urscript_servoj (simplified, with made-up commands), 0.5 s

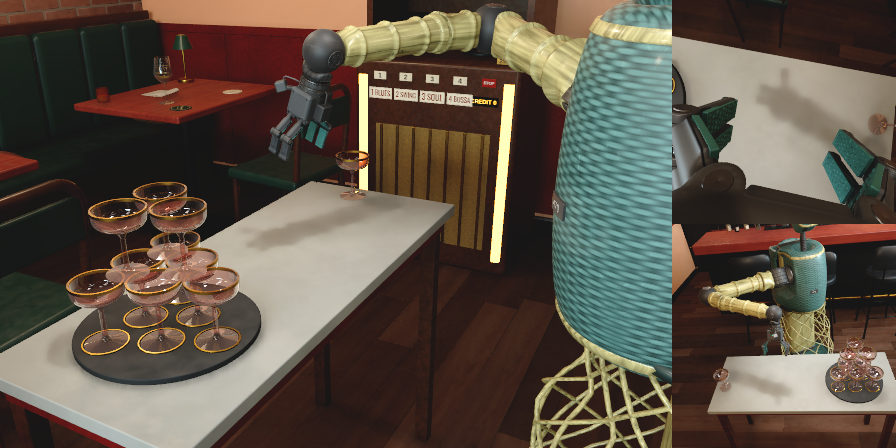R joints 124 78 59 122 77 83 77, 646 -472 227, 30 -18 -94, -55 -84 -1, 112. Torso joints 603. Base. Camera 464 916 621, 7 -92 -38, -100 -6 -2
servoj([2.1664, 1.3589, 1.0255, 2.1273, 1.3484, 1.4470, 1.3439])
rq_move(0)
set_torso([0.603])
set_base([0.000, 0.000, 0.0000])

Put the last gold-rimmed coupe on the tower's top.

servoj([2.2040, 1.5705, 0.9984, 2.0897, 1.2659, 1.4839, 1.1841])
set_base([0.000, 0.000, 0.0002])
